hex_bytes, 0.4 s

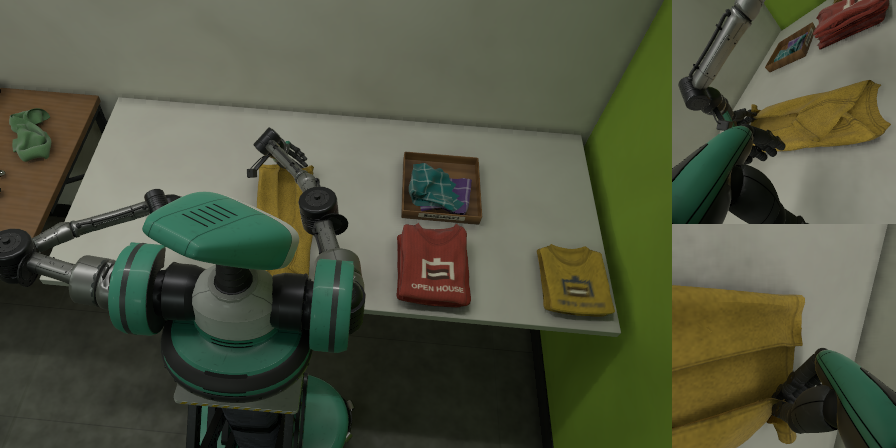R -81 1427 1189, 70 71 -7, -42 49 76, 0, tips 15 42 125, 21 53 126, 4 48 126, -12 47 122, -28 49 109. L -298 1341 909, 7 100 6, -82 9 -56, 91, tips 15 6 124, 21 -100 126, 4 -99 125, -12 -100 122, -28 -99 105. Base. Camera 2262, 2 82 57, 100 -2 0

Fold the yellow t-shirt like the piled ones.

800800800800800800AB17B14EC93481DA418A07D89D08577FD96880F7F092780D8008008008008008000EB800800800800800800800800800800800800800800800800800800
